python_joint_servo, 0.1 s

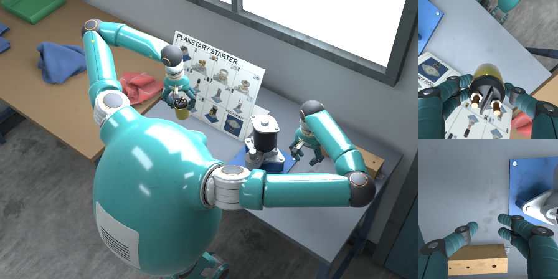R joints 76 80 -61 121 92 -86 -31, 397 -267 139, 0 0 -100, -1 100 0, 30, tips 0 -24 146, 12 23 147, -12 23 147. L joints 94 80 -66 141 -77 87 -150, 302 203 198, 1 0 -100, -61 79 0, 43, tips 0 30 145, 12 -30 146, -12 -31 146. Torso joints 466. Base. Camera -500 -706 1465, 45 44 -78, 63 -77 -8
right.servo_j([1.327, 1.394, -1.057, 2.117, 1.605, -1.509, -0.544])
right.gripper.move(0.030)
right.move_thumb(0.000, -0.024, 0.146)
right.move_index(0.012, 0.023, 0.147)
right.move_middle(-0.012, 0.023, 0.147)
left.servo_j([1.640, 1.404, -1.152, 2.460, -1.345, 1.516, -2.625])
left.gripper.move(0.043)
left.move_thumb(0.000, 0.030, 0.145)
left.move_index(0.012, -0.030, 0.146)
left.move_middle(-0.012, -0.031, 0.146)
torso.move(0.466)
base.move(0.000, 0.000, 0.000)

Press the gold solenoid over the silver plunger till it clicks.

right.servo_j([1.325, 1.394, -1.058, 2.117, 1.604, -1.508, -0.545])
left.servo_j([1.768, 1.387, -1.073, 2.420, -1.169, 1.601, -2.627])
left.gripper.move(0.028)
left.move_thumb(0.000, -0.005, 0.129)
left.move_index(0.012, -0.003, 0.137)
left.move_middle(-0.012, -0.002, 0.137)
